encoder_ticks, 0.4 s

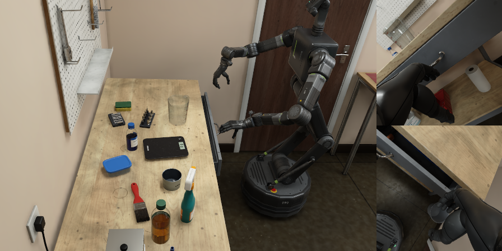R joints 55 24 -56 86 49 -94 44, 487 -112 199, -43 0 -90, 90 6 -43, 53, tips 15 13 124, 21 80 126, 4 81 125, -12 81 121, -28 83 110. L joints 31 38 -81 85 -39 -49 110, 484 184 4, 47 -1 -88, -88 1 -47, 92, tips 15 8 124, 21 -101 125, 5 -97 126, -15 -104 121, -28 -101 104. Torso joints 389. Base. Camera 884 1926 1242, -7 -83 -56, -100 5 5
2676,2325,1416,3031,2610,974,2549,53,15,13,124,21,80,126,4,81,125,-12,81,121,-28,83,110,2397,2479,1122,3016,1601,1487,3295,92,15,8,124,21,-101,125,5,-97,126,-15,-104,121,-28,-101,104,389,0,0,2048

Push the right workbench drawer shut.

2676,2326,1417,3032,2610,973,2549,53,15,13,124,21,81,125,4,81,125,-12,81,121,-28,83,110,2476,2404,1137,2853,1645,1578,3286,96,15,8,124,21,-101,125,1,-109,124,-13,-109,119,-28,-101,104,389,0,0,2048
